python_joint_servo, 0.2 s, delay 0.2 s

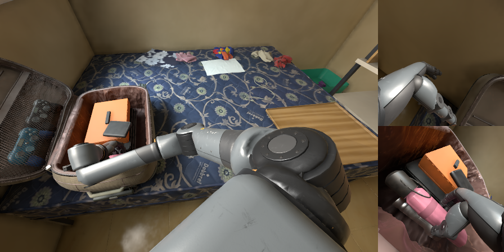R joints 51 12 -71 77 20 -96 94, 568 17 107, -14 -13 -98, 89 -44 -7, 45, tips 17 14 124, 26 76 125, 6 75 125, -15 74 121. L joints -2 25 11 123 -2 -75 127, 555 468 334, 90 -13 -41, 4 -92 39, 96, tips 17 13 122, 29 -106 123, 6 -107 125, -18 -107 121. Torso joints 472. Base. Head -38 50. Camera 111 -47 722, 51 -40 -77, -62 -79 0
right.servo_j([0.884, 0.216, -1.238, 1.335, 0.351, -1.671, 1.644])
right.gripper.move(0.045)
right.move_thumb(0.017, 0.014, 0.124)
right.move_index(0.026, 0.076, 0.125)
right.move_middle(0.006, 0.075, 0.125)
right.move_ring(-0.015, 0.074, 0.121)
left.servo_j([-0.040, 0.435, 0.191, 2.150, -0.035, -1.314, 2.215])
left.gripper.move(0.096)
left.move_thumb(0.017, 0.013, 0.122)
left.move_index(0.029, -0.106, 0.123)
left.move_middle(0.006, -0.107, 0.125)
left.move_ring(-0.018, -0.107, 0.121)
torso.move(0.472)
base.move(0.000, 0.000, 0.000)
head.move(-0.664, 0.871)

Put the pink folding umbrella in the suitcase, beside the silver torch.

right.servo_j([0.877, 0.212, -1.243, 1.320, 0.345, -1.655, 1.646])
right.gripper.move(0.030)
right.move_thumb(0.019, 0.045, 0.116)
right.move_index(0.025, 0.059, 0.121)
right.move_middle(0.006, 0.065, 0.122)
right.move_ring(-0.015, 0.071, 0.121)
left.servo_j([-0.038, 0.436, 0.190, 2.147, -0.036, -1.314, 2.215])
head.move(-0.663, 0.871)
